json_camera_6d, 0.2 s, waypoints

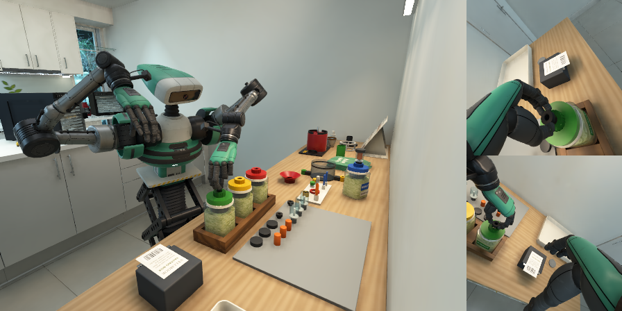R -258 -60 682, 0 96 26, 80 16 -58, 96, tips 15 -12 123, 21 106 124, 4 106 125, -13 107 122, -28 104 102. L -45 91 762, 2 96 27, 35 -26 90, 18, tips 15 -30 124, 23 -63 125, 7 -63 126, -10 -43 56, -22 -41 51. Base. Camera 491, -1 -96 -27
{"right": {"position": [-0.258, -0.060, 0.682], "rotation": [0.603, -0.212, 0.769, 0.797, 0.156, -0.583], "gripper": 0.096, "thumb": [0.015, -0.012, 0.123], "index": [0.021, 0.106, 0.124], "middle": [0.004, 0.106, 0.125], "ring": [-0.013, 0.107, 0.122], "little": [-0.028, 0.104, 0.102]}, "left": {"position": [-0.045, 0.091, 0.762], "rotation": [-0.937, -0.076, 0.341, 0.349, -0.256, 0.901], "gripper": 0.018, "thumb": [0.015, -0.030, 0.124], "index": [0.023, -0.063, 0.125], "middle": [0.007, -0.063, 0.126], "ring": [-0.010, -0.043, 0.056], "little": [-0.022, -0.041, 0.051]}, "base": [0.000, 0.000, 0.000]}

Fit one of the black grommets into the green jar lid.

{"right": {"position": [-0.257, -0.060, 0.682], "rotation": [0.603, -0.212, 0.769, 0.797, 0.156, -0.583], "gripper": 0.096, "thumb": [0.015, -0.012, 0.123], "index": [0.021, 0.106, 0.124], "middle": [0.004, 0.106, 0.125], "ring": [-0.013, 0.107, 0.122], "little": [-0.028, 0.104, 0.102]}, "left": {"position": [-0.045, 0.101, 0.766], "rotation": [-0.937, -0.075, 0.341, 0.348, -0.256, 0.902], "gripper": 0.004, "thumb": [0.016, -0.041, 0.121], "index": [0.023, -0.058, 0.124], "middle": [0.006, -0.054, 0.122], "ring": [-0.010, -0.043, 0.056], "little": [-0.021, -0.040, 0.052]}, "base": [0.000, 0.000, 0.001]}
